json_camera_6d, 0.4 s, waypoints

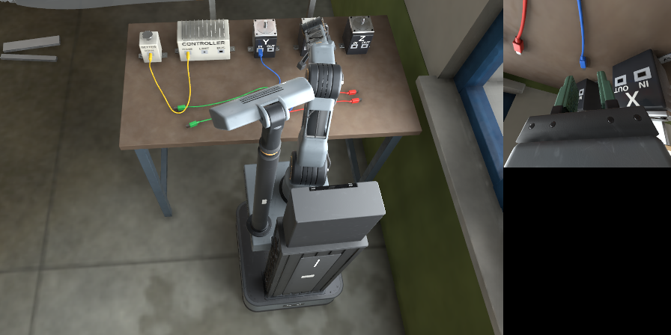R 276 -424 1590, 34 23 91, -79 -45 41, 34. Base. Camera 2163, 3 -45 -89
{"arm": {"position": [0.276, -0.424, 1.590], "rotation": [-0.508, 0.861, -0.026, -0.791, -0.454, 0.410], "gripper": 0.034}, "base": [0.000, 0.000, 0.000]}

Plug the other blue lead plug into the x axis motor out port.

{"arm": {"position": [0.317, -0.417, 1.623], "rotation": [-0.624, 0.781, 0.024, -0.741, -0.600, 0.301], "gripper": 0.034}, "base": [0.000, 0.000, 0.000]}
